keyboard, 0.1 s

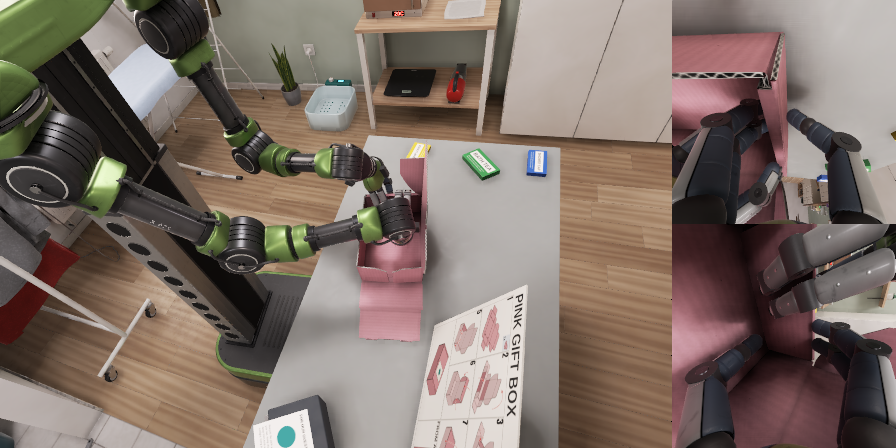R 27 837 683, 14 47 87, 9 -88 46, 54, tips 0 -33 145, 12 38 146, -12 38 146. L -9 850 723, 32 94 -11, 26 3 97, 10, tips 0 11 144, 12 -17 146, -12 -14 147. Base. Camera 1769, -15 78 61, 98 19 0

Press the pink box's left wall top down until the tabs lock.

R> r3 x8 thumb 0 3 0 index 0 -2 0 middle 0 -3 0 L> z2 thumb 0 3 0 index 0 -2 0 middle 0 -2 0
